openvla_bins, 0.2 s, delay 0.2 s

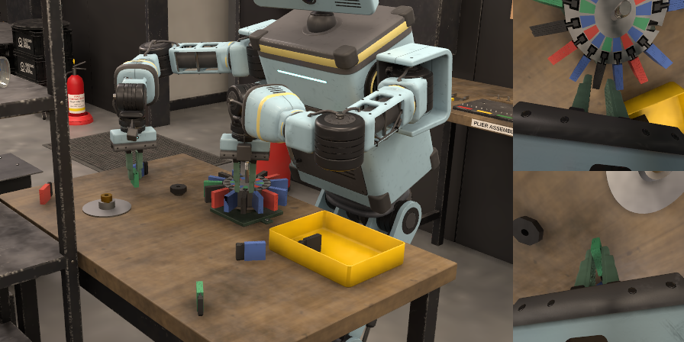R -320 9 1921, -2 95 32, -93 10 -35, 11. L -28 37 1698, -3 95 33, 100 5 -5, 22. Base. Camera 682, 2 -95 -32

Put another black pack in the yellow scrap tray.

128 128 128 128 128 128 0 128 136 132 128 128 128 50 128 128 128
